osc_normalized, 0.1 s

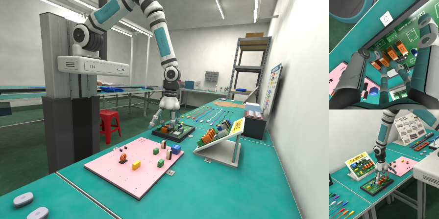R 528 107 36, 0 -2 -100, 100 -2 0, 26, tips 0 -21 146, 101 -33 138, 13 18 146, -12 17 147, -101 -33 138. Base. Camera 850 -522 275, -47 86 -22, 86 50 9

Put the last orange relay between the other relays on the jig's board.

[0.001, -0.002, -0.009, 0.000, 0.000, 0.000, 0.86, 0.000, 0.000, 0.000, 0.000, 0.000, 0.000, 0.000, 0.000, 0.000, 0.000, 0.000, 0.000, 0.000, 0.000, 0.000, 0.000, 0.000, 0.000]
